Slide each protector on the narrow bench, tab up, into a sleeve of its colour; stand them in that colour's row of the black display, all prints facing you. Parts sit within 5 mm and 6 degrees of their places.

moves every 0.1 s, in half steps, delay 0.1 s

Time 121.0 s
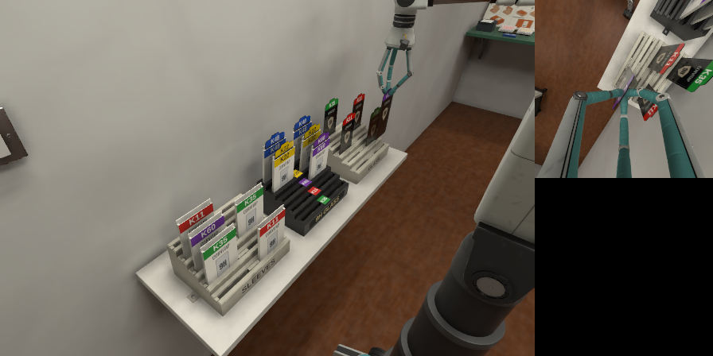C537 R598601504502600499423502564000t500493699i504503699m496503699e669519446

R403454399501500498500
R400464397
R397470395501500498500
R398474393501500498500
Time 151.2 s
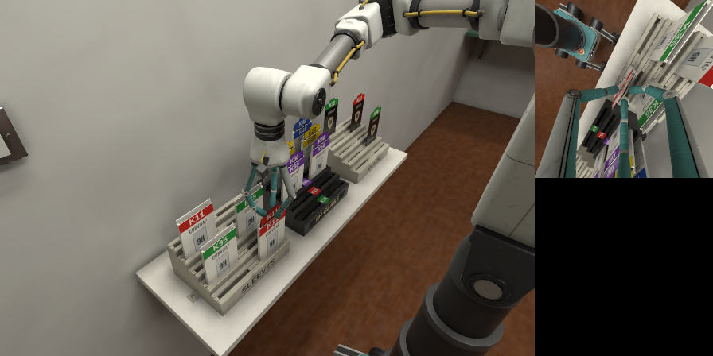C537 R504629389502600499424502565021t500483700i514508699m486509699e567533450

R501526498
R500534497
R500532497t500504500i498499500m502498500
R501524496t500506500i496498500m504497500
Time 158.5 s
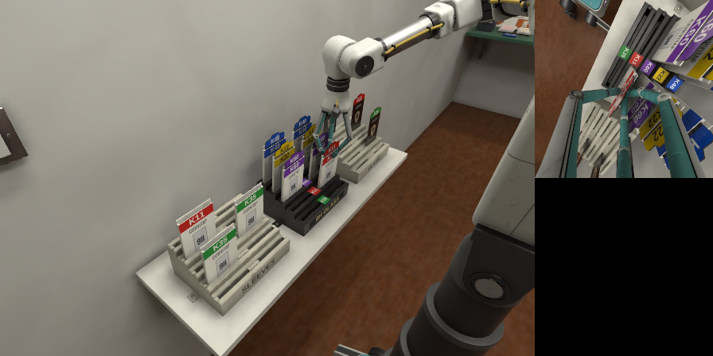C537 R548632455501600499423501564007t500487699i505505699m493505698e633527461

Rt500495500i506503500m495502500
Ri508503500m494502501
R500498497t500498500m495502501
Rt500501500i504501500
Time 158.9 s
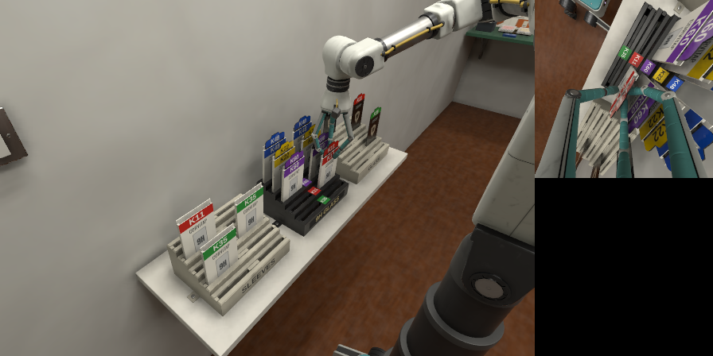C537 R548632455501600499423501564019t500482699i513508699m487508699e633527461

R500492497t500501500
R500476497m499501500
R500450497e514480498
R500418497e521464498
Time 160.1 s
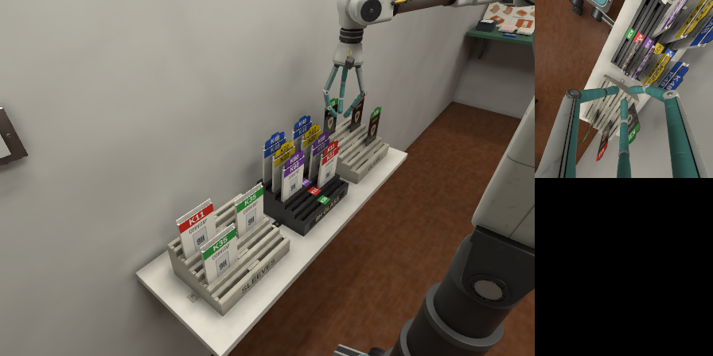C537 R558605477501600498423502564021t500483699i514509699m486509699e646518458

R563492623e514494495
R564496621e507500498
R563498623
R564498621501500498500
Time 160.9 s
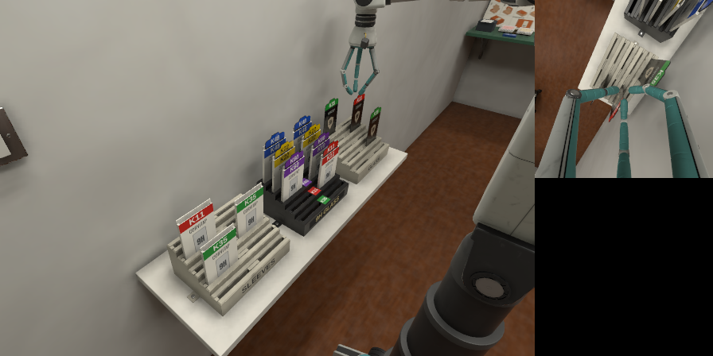C537 R578606517503600496423505564021t500483699i514509699m486509699e645518458

R545516584
R533520560
R519520534
R509512514
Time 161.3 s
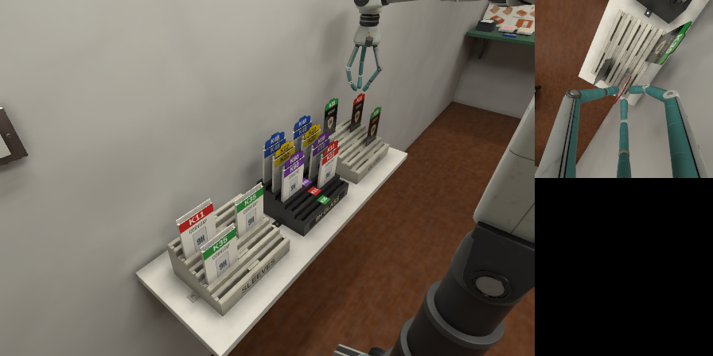C537 R584609529503600496423505564021t500483699i514509699m486509699e640519460

hold
hold
hold
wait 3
R501494496
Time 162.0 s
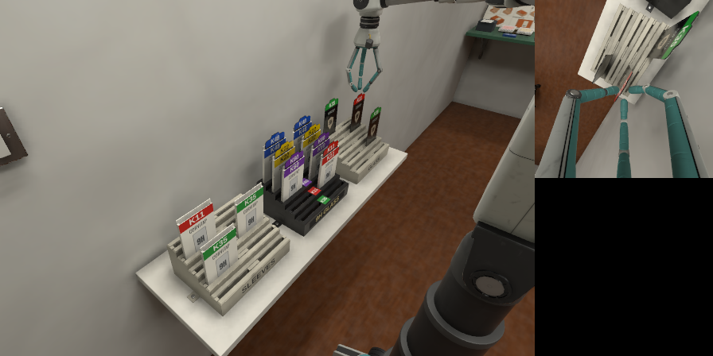C537 R585610529503600497423504564021t500483699i514509699m486509699e639519460

hold
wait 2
R498514496
R498530496
R501540496500500497500
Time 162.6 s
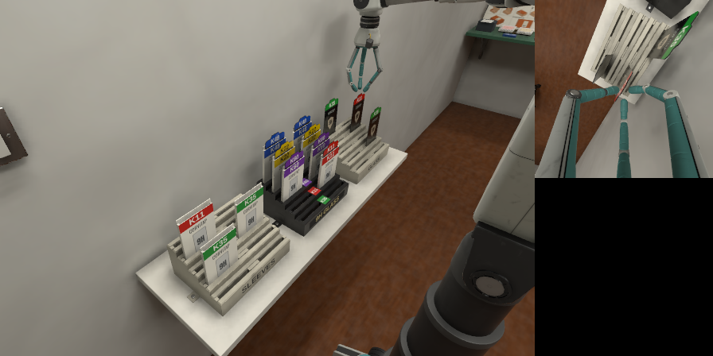C537 R584611529503600497423504564021t500483699i514509699m486509699e639520460

R504538495t500502500i498499500m501499500
R504526495t500505500i497498500m503498500
R502514494i497498500
R504504491502500504500t500505500i497498500m503498500
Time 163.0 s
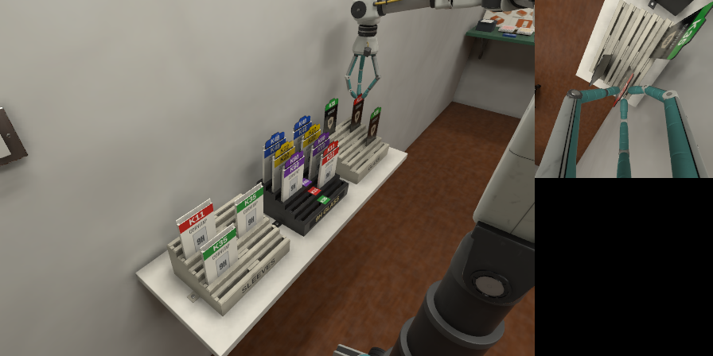C537 R585617529504600497423505564014t500487699i512507699m488507699e638521460

R506500489504500505500t500505500i497498500m503498500
R507496490t500505500i497498500m503498500
Rt500505500i496498500m503498500
Rt500500501i496498500m503498500
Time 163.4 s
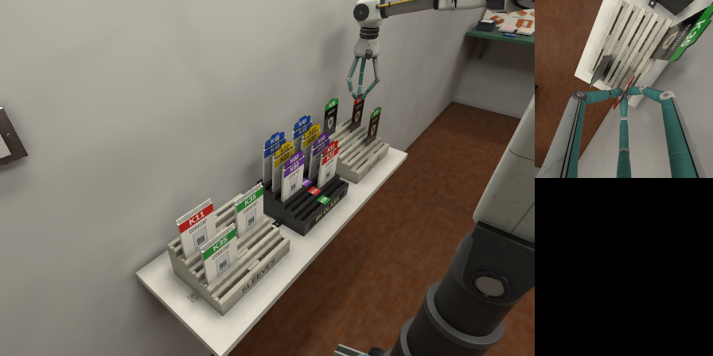C537 R586618528502600498423503564006t500493700i509505699m491505699e641521460

Rt500499500i496497500m499500500
Ri496497500
Rt500503499i499499500m500499500
Rt500508498i494496497m508496498
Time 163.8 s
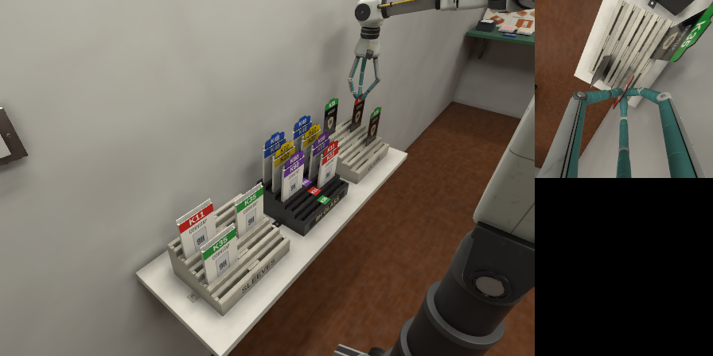C537 R586617529502600498423503564004t500492700i505504700m491505699e641521459

R501494496t500513495i488492493m514492494
R501482496t500515494i484489492m516490493
R500466497
R500452497m513490494
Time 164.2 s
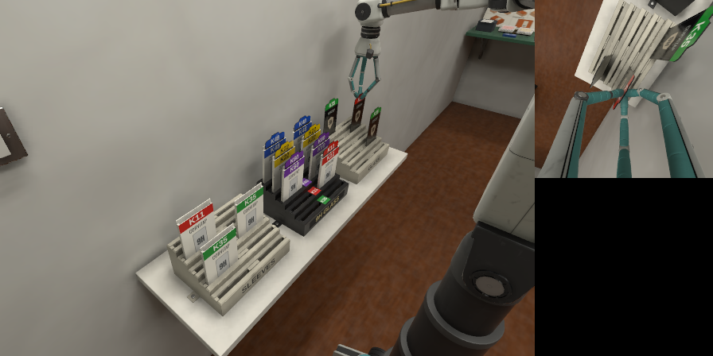C537 R586616529502600498423503564000t500494699i504504699m495504698e642521459

R500442497
R501430496e504480501
R499416494e501476498
R494394488e504472498
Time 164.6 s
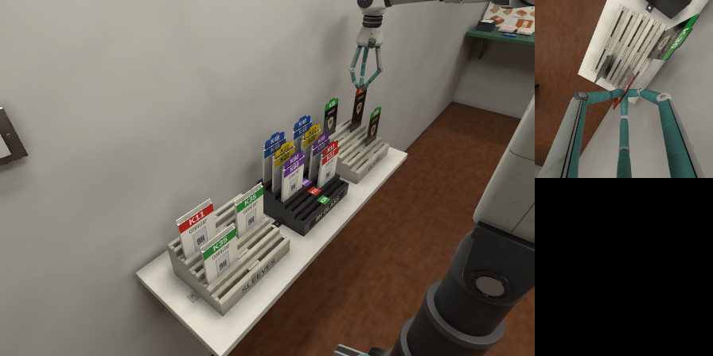C537 R585604529502600499423502564000t500494699i504504699m495504698e643518459

R489374482e504470498
R478362469i486488493e505468496
R468362456501500498500e502468497
R451372438
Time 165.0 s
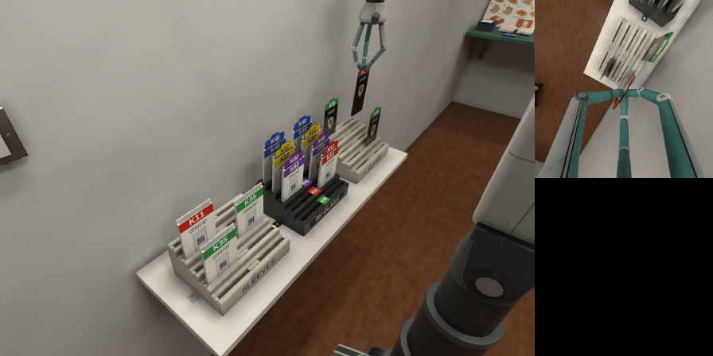C537 R582583524502600499423502564000t500494699i504504699m495504698e645513458

R437388420
R424412405501500498500
R415434393
R408458386501500498500e479482504
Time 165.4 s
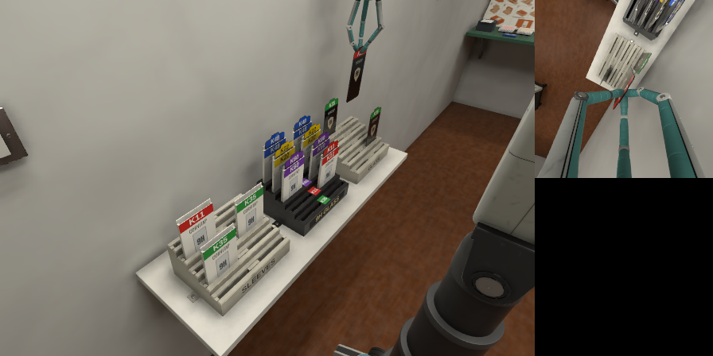C537 R572570512503600500423502564000t500494699i504504699m495504698e644509458

R405474383501500498500
R403488379501500498500
R403494379
R401496378501500498500
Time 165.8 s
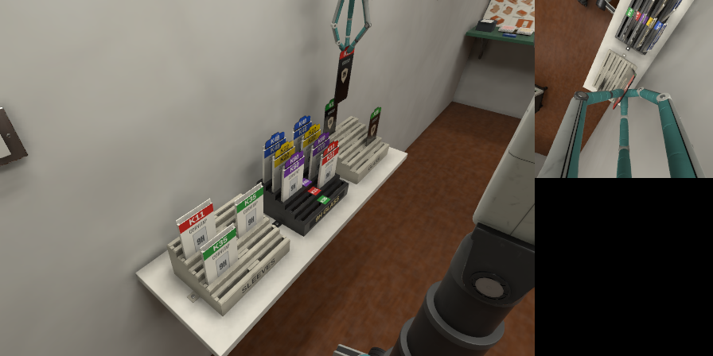C537 R556568494504600502423502564000t500494699i504504699m495504698e639507459

R401498378i487487493m512489494e442482511
R401496378503500500500e434482511
R403496379e428478509
R404498378503500500500e420480507
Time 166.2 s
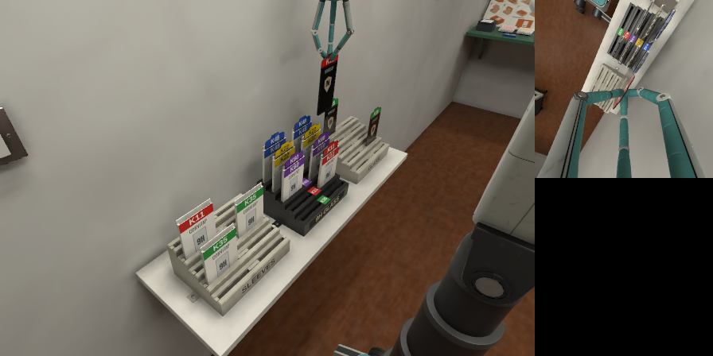C537 R539567472505600503424501564000t500494699i504503699m495503698e628503461

R404498378e412480504
R403498379501500498500e404480501
R403498379501500498500e398478496
R403498379503500500500
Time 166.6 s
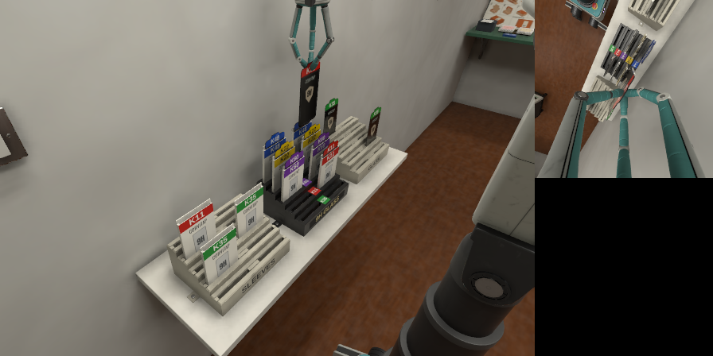C537 R525568456506600504424501564000t500494699i504503699m495503698e612499461

R401498378503500500500
R401498378
R403498379503500500500
R404498378e384482465
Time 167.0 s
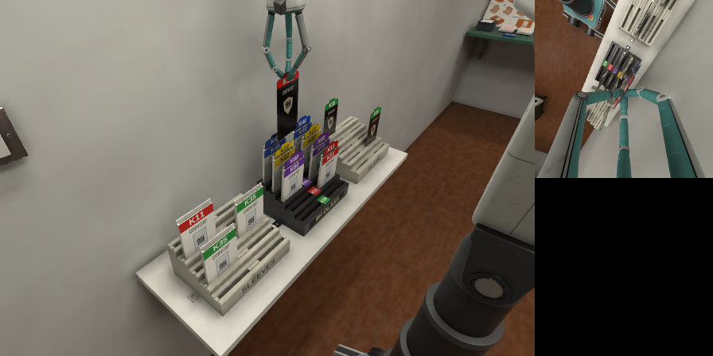C537 R509568437506600506424501565000t500494699i504503699m495503698e592497458

R404498378
R404498378
R403498379502500501500
R403498379
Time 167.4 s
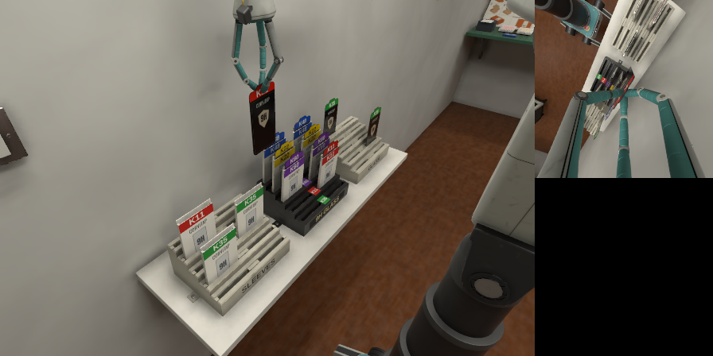C537 R492568416507600507424500565000t500494699i504503699m495503698e572494450

R403498379503500500500e385492426
R403500379e387494417
R403502379e392496411
R403504379
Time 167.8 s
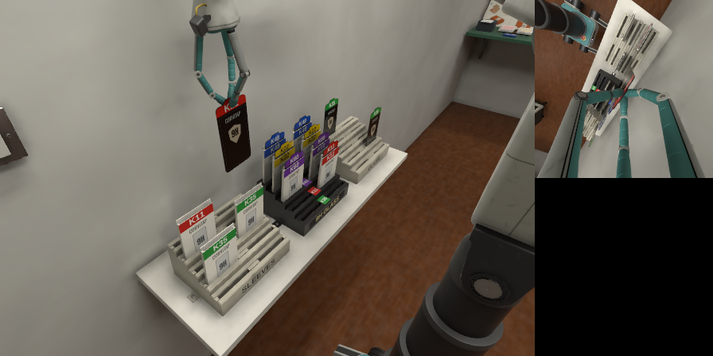C537 R478568400508599508424500565000t500494699i504503699m495503698e553493437

R403510382
R412518391
R424526405t501515494i488487493m511489494
R447532430
